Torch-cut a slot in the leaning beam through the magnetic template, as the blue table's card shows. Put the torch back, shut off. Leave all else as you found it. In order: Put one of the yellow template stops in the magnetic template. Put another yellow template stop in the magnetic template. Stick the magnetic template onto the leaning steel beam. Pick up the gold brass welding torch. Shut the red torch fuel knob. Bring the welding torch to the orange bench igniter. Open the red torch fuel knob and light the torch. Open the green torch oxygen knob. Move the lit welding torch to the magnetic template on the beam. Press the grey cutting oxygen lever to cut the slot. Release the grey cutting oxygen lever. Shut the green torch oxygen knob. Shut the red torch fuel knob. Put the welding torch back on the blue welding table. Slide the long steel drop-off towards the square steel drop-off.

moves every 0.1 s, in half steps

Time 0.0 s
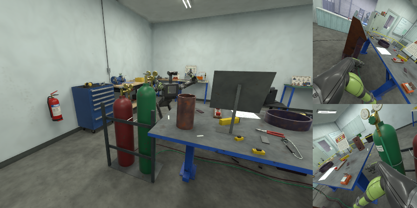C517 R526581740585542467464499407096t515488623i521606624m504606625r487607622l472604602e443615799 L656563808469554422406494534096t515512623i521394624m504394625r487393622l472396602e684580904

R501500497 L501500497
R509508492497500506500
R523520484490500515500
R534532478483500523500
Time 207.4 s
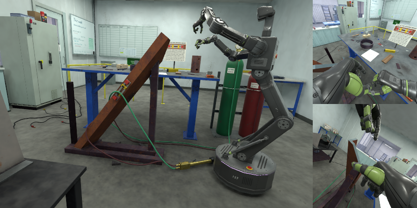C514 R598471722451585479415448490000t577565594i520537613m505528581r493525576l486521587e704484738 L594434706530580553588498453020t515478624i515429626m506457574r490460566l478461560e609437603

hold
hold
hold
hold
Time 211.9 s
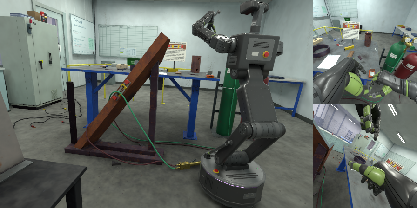C514 R653471738450585518431448550000t588557589i520550620m506534591r490529586l482527595e742484678 L639434729557580519533498406020t515478624i515429626m506457574r490460566l478461560e581437642

Rt518469494i500514505m499507510r499506510l495508507
Rt516470491i500514504m500507510r500507510l495508507
Rt511478486i500514503m500508509r500508509l495509506
Rt508479486i500515502m500509509r500509509l496510506
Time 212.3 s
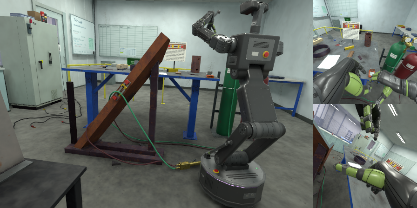C514 R653471738450585518431448550016t609523579i520567626m505542604r490537598l474537604e742484678 L639434729557580519533498406020t515478624i515429626m506457574r490460566l478461560e581437642

Rt505483488i500515501m500510508r500509508l500510505
Ri501515501m500510508r500510508l502513505
Rt501494497i501515499m499511507r500510507l502513504
R499500496i501515499m499511507r500511507l501513503 L499504494t500506500i500494500
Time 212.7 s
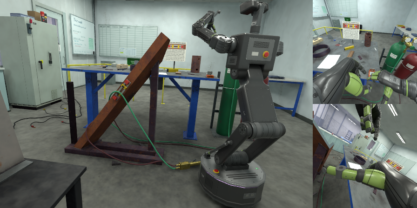C514 R653471738450585518431448550048t614507568i521586628m505555614r489549609l474552610e742484678 L639434729557580519533498406020t515478624i515429626m506457574r490460566l478461560e581437642

R500518492496502501500i500513498m500512506r500512506l500513502 L490530484499500502500t500517500i500483500
R503538487491504504500m500513506r499512506l499513501 L481560470497500505500
R505552485489504505500i500504499m500513505r499512505l499513501 L472580461497500507500
R504558483487504507500m500513504r499513504l499513500 L472588457497500507500
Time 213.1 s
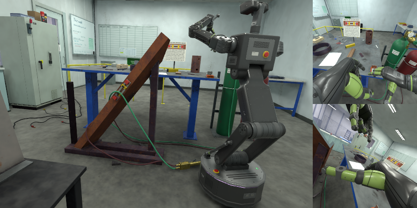C514 R653478736448584514433450554064t615506567i521599626m505570622r489564617l473567612e744489677 L635446724555582518533498406043t515493624i515413626m506457574r490460566l478461560e572443640

R504562481487504507500m500514503r500513503l499513499 L472590457497500505500e444542472
R506564480487504505500m500514502r500514503l498512498 L472590459497502505500e448540469
R506566480485504506500m500514501r500514502l499509498 L472590457496502507500
R506566482485506506500m499515501r499514501l499509498 L472592457496500507500
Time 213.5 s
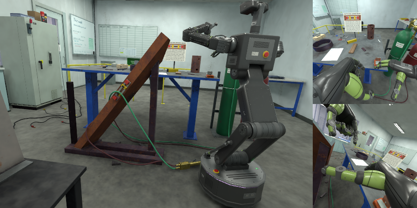C514 R654490732445583508436452561072t615506567i521600625m505585625r489579620l472580611e748498672 L630464716552584516533498406045t515495624i515412626m506457574r490460566l478461560e560452633

R506566482487506505500m500512500r499514500 L474590459496500507500
R506566480487504507500m500508500r499511500l499508498 L472592457496500507500
R506564480485504508500r500508500l498509497 L472592457497502507500e467538465
R506566482485506506500r500505501l498509497 L472592457497502507500e469536462
